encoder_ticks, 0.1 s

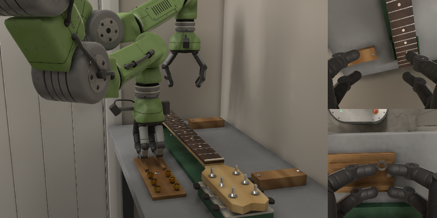R joints -57 12 14 71 139 119 105, 325 178 877, 0 0 -100, -2 100 0, 13, tips 18 -14 130, 18 15 130, -18 14 130, -18 -14 130. L joints 28 3 46 65 119 149 76, 482 412 1014, 0 0 -100, -97 26 0, 66, tips 19 41 146, 18 -41 146, -18 -41 146, -18 41 146. Torso joints 844. Base. Camera 159 -706 1222, 22 94 -24, 97 -23 0
1399,2181,2204,2861,3634,3405,3245,13,18,-14,130,18,15,130,-18,14,130,-18,-14,130,2367,2081,2569,2786,3397,3749,2908,66,19,41,146,18,-41,146,-18,-41,146,-18,41,146,844,0,0,2048

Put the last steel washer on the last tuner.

1398,2184,2196,2855,3644,3388,3255,13,18,-15,130,18,14,130,-18,14,130,-18,-14,130,2367,2081,2568,2786,3397,3749,2908,66,19,41,146,18,-42,146,-18,-42,146,-18,42,146,844,0,0,2048
